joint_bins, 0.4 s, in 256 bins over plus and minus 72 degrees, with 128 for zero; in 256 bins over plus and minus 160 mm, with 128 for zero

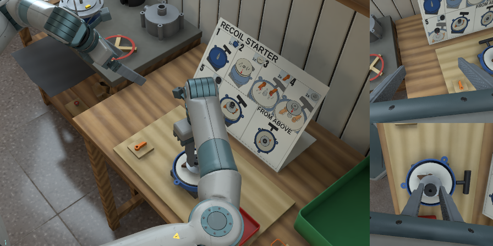R joints 89 15 -85 83 -91 95 -22, 649 -14 106, -1 0 -100, 100 1 -1, 37. L joints 86 53 -61 132 -111 103 74, 585 271 252, 59 3 -80, 6 -100 0, 128. Torso joints 625. Base. Camera 265 -604 1089, 32 56 -76, 87 -50 0

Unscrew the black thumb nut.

127 128 129 128 127 128 212 74 128 128 128 128 128 128 128 255 128 128 128 128
